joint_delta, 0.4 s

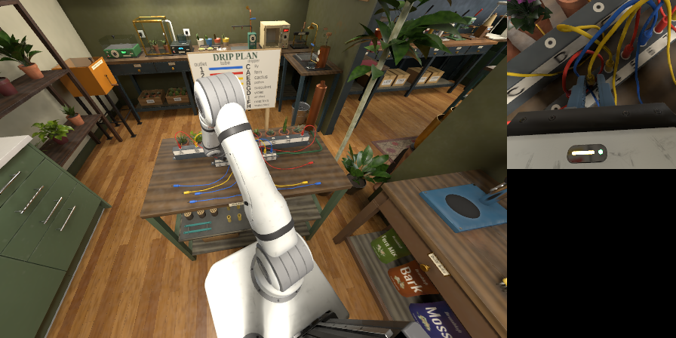R joints -4 42 109 -84 32 131, 658 -77 60, 41 -50 -77, -78 -63 -1, 17. Torso joints 551. Base. Head -26 49. Camera -7 115 719, 59 -29 -75, -45 -90 0

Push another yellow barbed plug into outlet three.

R499502499500500501483 B500500500
